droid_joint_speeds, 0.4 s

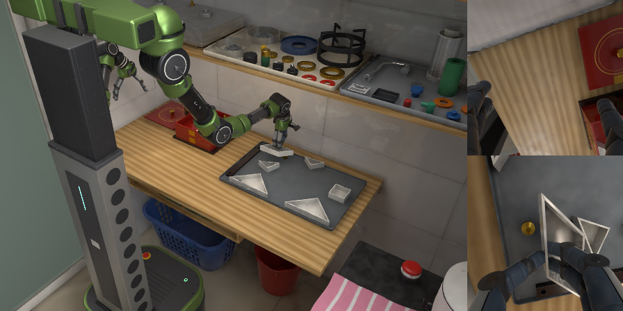R joints 14 24 70 9 -65 163, 627 -349 73, -18 0 -98, -98 -3 18, 0, tips 0 -7 144, 12 7 146, -12 7 147. L joints 31 -5 134 32 -101 140, 402 344 237, 0 0 -100, 91 -41 0, 126, tips 0 75 145, 12 -74 147, -12 -74 147. Torso joints 708. Base. Camera -796 -1097 1183, 66 47 -59, 57 -82 -1

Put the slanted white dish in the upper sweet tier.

[-0.12, -0.15, 0.35, 0.49, -0.53, -1.15, 1.00, 0.000, -0.001, 0.003, 0.000, 0.000, 0.000, 0.000, 0.000, 0.000, 0.00, 0.00, 0.00, 0.00, 0.00, 0.00, 0.00, 0.000, 0.000, 0.000, 0.000, 0.000, 0.000, 0.000, 0.000, 0.000, 0.000, 0.000, 0.000, 0.000]
